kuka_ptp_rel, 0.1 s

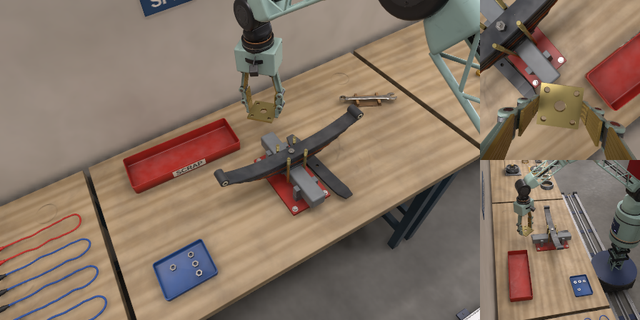R joints -8 50 74 0 58 -122, 948 136 160, -3 0 -100, 76 65 -3, 85. Torso joints 158. Base. Camera 224 539 960, 57 -23 -79, -48 -87 -9

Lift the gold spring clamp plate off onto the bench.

PTP_REL {A1 0.09, A2 1.69, A3 -1.79, A4 -0.14, A5 0.33, A6 -2.20}
GRIP(75.8)
